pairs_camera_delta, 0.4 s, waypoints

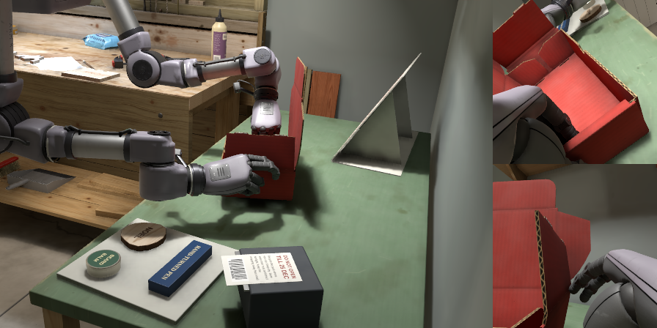R 25 36 1044, 61 33 72, 77 -47 -43, 64, tips 14 8 125, 24 87 126, 5 87 126, -11 40 66, -27 37 60. L 30 -33 1297, -4 91 42, 3 -42 91, 3, tips 14 -30 124, 21 -48 123, 5 -48 123, -12 -43 56, -28 -40 52. Base. Camera 515, 5 -92 -39

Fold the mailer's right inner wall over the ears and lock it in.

R: position x=-2 y=-4 z=-2 rotation rx=-1.3 ry=+2.6 rz=-4.0 grip=+11 thumb thumb_x=+5 thumb_y=-9 thumb_z=-1 index index_x=+0 index_y=+3 index_z=+0 middle middle_x=+0 middle_y=+5 middle_z=+0 ring ring_x=+0 ring_y=+1 ring_z=-1 little little_x=+0 little_y=-1 little_z=-1 | L: position x=-5 y=+13 z=+3 rotation rx=-0.5 ry=-0.2 rz=+0.6 grip=-3 thumb thumb_x=+5 thumb_y=-40 thumb_z=-19 index index_x=-1 index_y=+13 index_z=-7 middle middle_x=+0 middle_y=+15 middle_z=-9 ring ring_x=+0 ring_y=+0 ring_z=+1 little little_x=+0 little_y=+1 little_z=+1 | base forward=+0 left=+0 turn_left=+0.0
